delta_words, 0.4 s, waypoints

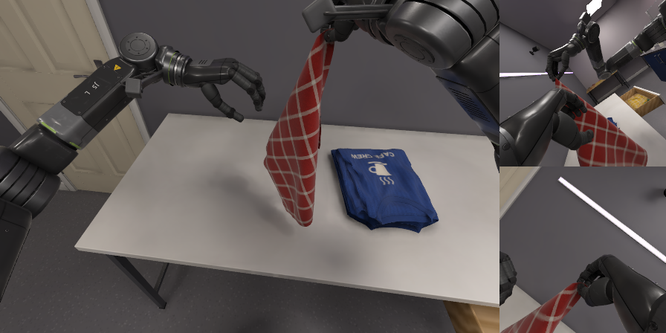R 135 117 434, -5 74 67, -6 -67 74, 0, tips 16 48 121, 21 58 125, 4 56 124, -12 53 122, -28 55 109. L -5 249 413, 63 77 -10, -76 64 12, 35, tips 15 -22 124, 21 -72 125, 4 -72 125, -12 -73 122, -28 -75 109. Base. Head -3 45. Camera 1485, 0 71 71, 100 0 0

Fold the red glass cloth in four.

R left 8 up 4 away 1t501507498i500492497m500498499r500500500l500500500 L left 47 up 3 tipnear 1 tipright 6 open 10t500505500i500495500m500495500r500495500l500495500
